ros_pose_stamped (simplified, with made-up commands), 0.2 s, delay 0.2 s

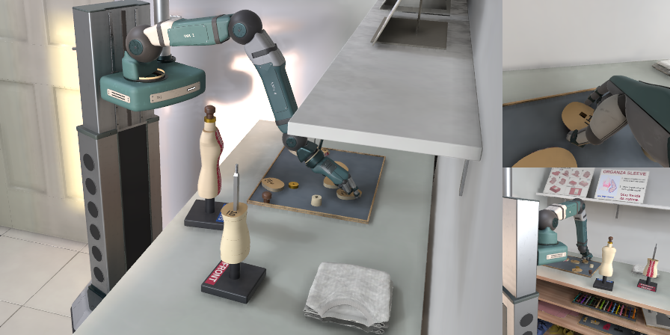R 671 279 23, 17 55 -82, 96 -26 2, 39, tips 15 9 125, 15 82 126, 6 44 69. Base. Camera 1542 -1178 861, -60 68 -42, 74 67 3
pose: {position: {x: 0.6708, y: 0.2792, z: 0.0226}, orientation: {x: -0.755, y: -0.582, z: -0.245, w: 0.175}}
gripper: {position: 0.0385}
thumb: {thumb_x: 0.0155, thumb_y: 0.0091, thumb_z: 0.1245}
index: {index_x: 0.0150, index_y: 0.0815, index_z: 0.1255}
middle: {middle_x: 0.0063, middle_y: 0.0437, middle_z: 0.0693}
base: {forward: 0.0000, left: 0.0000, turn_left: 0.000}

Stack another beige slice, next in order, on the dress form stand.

pose: {position: {x: 0.6712, y: 0.2814, z: 0.0232}, orientation: {x: -0.672, y: -0.729, z: -0.092, w: 0.087}}
gripper: {position: 0.0239}
thumb: {thumb_x: 0.0152, thumb_y: 0.0120, thumb_z: 0.1245}
index: {index_x: 0.0152, index_y: 0.0777, index_z: 0.1255}
middle: {middle_x: 0.0063, middle_y: 0.0437, middle_z: 0.0691}
